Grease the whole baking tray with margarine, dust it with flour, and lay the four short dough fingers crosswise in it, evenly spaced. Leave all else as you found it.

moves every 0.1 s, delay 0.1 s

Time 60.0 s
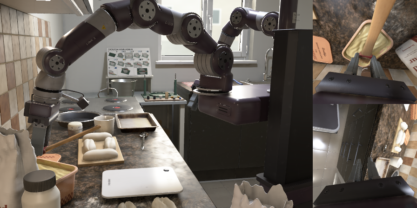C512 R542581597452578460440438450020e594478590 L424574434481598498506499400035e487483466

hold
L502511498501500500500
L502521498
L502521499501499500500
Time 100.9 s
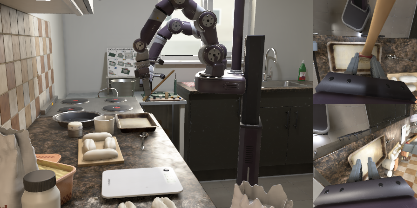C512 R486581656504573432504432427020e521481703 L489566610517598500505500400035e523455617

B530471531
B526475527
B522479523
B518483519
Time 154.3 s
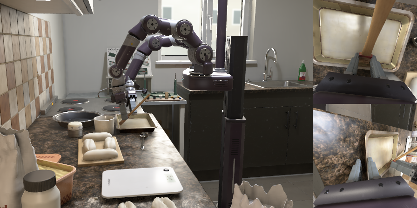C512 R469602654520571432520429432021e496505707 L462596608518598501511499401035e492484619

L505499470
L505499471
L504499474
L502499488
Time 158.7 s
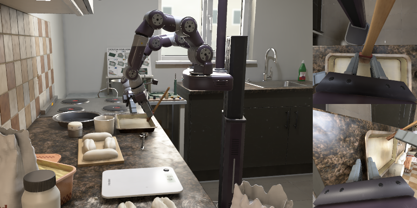C512 R469602654520571432520429432021e496505707 L494594619542589516500518402035e497479619

hold
hold
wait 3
L500500501
hold
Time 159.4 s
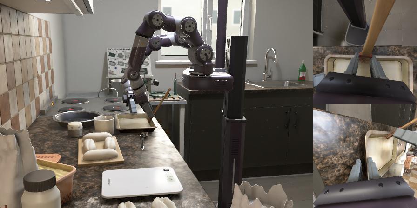C512 R469602654520571432520430432021e496505707 L495594619542590516500517402035e497479619

hold
L500499501
hold
L500499503
L500499514
L499499525499499499500
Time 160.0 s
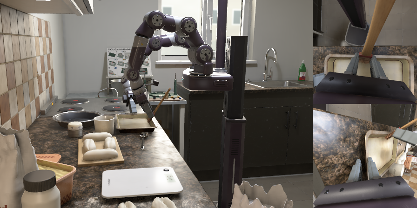C512 R469602654520571433520430432021e496505707 L495594621542590516500517401035e497479620

L498499531
L499499528
L502499507
L505500484
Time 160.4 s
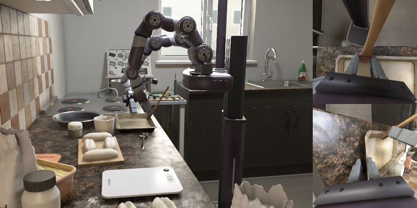C512 R469602654520571432520429432022e496505707 L494594630542590515501516401035e496478626

L507500472
L506500474
L503500495
L500500518
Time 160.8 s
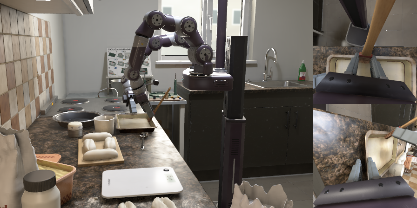C512 R469602654520571433521430432021e496505707 L495594621542589516502517401035e497478620

L498499530500501499500
L498500528
L501500507
L505500484
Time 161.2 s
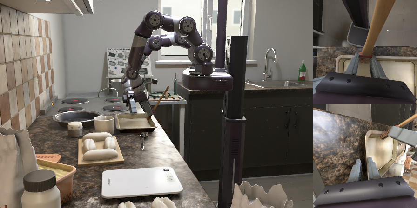C512 R469602654520571432520429432022e496505707 L494594630542589515501517401035e496478626

L507500472
L507500474
L503500495
L499500517
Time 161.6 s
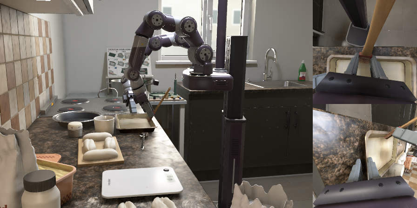C512 R469602654520571433521430432021e496505707 L495594621542589517501518402035e497479620

L498500530
L498500530
L500500519
L501500508
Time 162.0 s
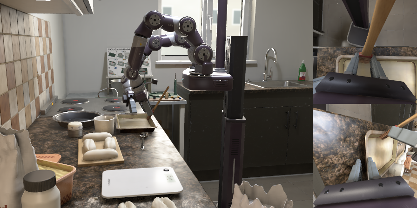C512 R469602654520571432521429432021e496505707 L493594631542589515501516401035e496478627

hold
hold
R501496505506502501500 L497488499499498501500
R500486509510504501500 L491474496498495502500
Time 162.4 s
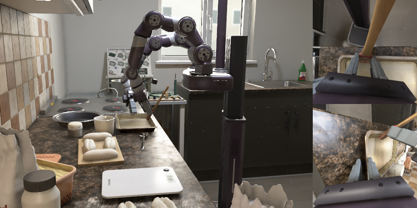C512 R469602655520573434520431430020e496503707 L493592631542590516502516401035e496477627

R501474514513506502500 L486464492496491504500
R504469521514507502500 L484460489495489505500
R512475533513505502500 L484461485494487506500
R519483545510504501500 L483464483494486506500
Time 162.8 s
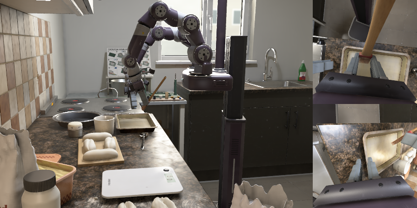C512 R471591664512584447515446417020e502486709 L486577626532593515517510402035e505465627

R522488550509503501500 L483469479493485506500
R523489551508503500500 L484474475493484506500
R524490551508503500500 L487481473493485507500
R524490551509504500500 L489488474493485507500
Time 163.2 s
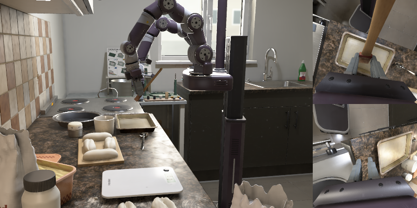C512 R480586684509589456511455411020e509474718 L478566616520597512538504407035e512459624

R525490551509503500500 L491493474493485507500
R524490550508503500500 L492496473493485507500
R524490551508503500500 L492498471493485507500
R524489551509504500540 L492499470493485507500
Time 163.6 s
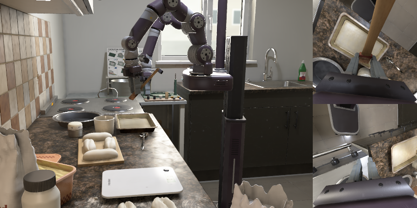C512 R490582705506594465506465407020e517465728 L474564604508599506557500418035e515458621

R525489551509504500540 L493500469493486507500
R525490551509503500540 L494500471493487507500
R525490551509503500535 L494500475494488506500
R524489551509503500500 L495500480495490505500
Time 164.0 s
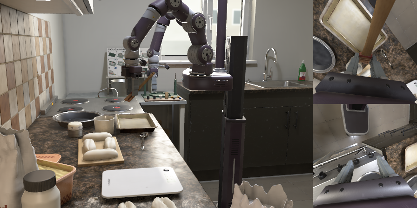C512 R500577726503597476501476403094e526457737 L471564592498600498572500431035e516458617

R524489552509504500500 L497500486496493503500
R524490551509504500500 L499500491497496502500
R525489551509504500500 L500499495
R525489550509503500500 L501499499499499501500
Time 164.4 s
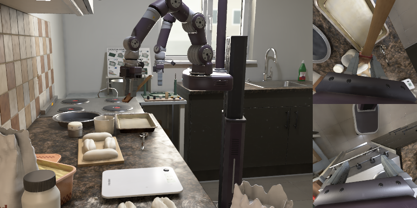C512 R509572747501599486496486401094e536452744 L470565587495600494577500436035e516459616

R524490549509503500500
R523490546509503500500 L501499501
R520491540508503499500
R517493533507503499500
